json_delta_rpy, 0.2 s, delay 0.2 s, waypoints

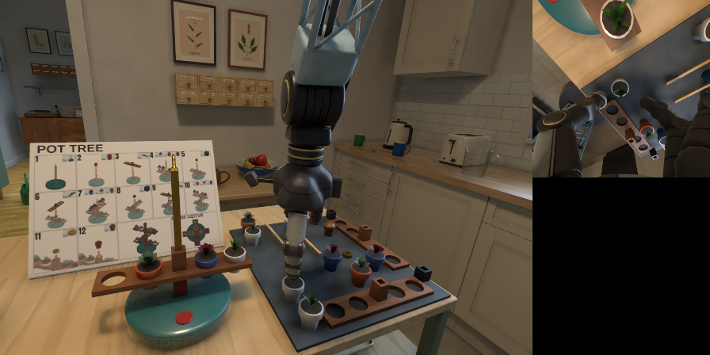R 597 64 119, 3 -3 -100, 65 -76 4, 64, tips 0 -45 176, 30 125 157, 0 42 178, -30 125 157. Camera 285 389 399, 75 -59 -29, -60 -80 5

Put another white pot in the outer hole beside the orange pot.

{"arm": {"position": {"x": -0.8, "y": -1.7, "z": -15.9}, "rotation": {"roll": 0.1, "pitch": 0.0, "yaw": 0.0}, "thumb": {"thumb_x": 0.0, "thumb_y": 0.1, "thumb_z": 0.1}, "index": {"index_x": 0.0, "index_y": 0.0, "index_z": 0.6}, "middle": {"middle_x": 0.0, "middle_y": -0.2, "middle_z": 0.0}, "ring": {"ring_x": 0.0, "ring_y": -0.8, "ring_z": 0.5}}}
